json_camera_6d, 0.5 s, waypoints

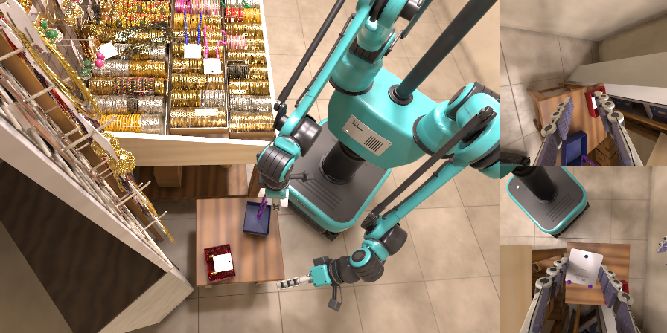R 83 88 895, 11 36 92, -12 93 -35, 54. L 114 356 906, -71 42 57, -68 -15 -72, 41. Camera 1617, 10 -42 -90
{"right": {"position": [0.083, 0.088, 0.895], "rotation": [0.987, 0.069, -0.143, -0.116, 0.928, -0.353], "gripper": 0.054}, "left": {"position": [0.114, 0.356, 0.906], "rotation": [0.213, 0.895, -0.392, -0.676, -0.155, -0.720], "gripper": 0.041}}

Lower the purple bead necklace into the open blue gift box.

{"right": {"position": [0.082, 0.087, 0.895], "rotation": [0.987, 0.069, -0.143, -0.116, 0.928, -0.353], "gripper": 0.044}, "left": {"position": [0.113, 0.356, 0.907], "rotation": [0.213, 0.895, -0.393, -0.677, -0.155, -0.719], "gripper": 0.041}}
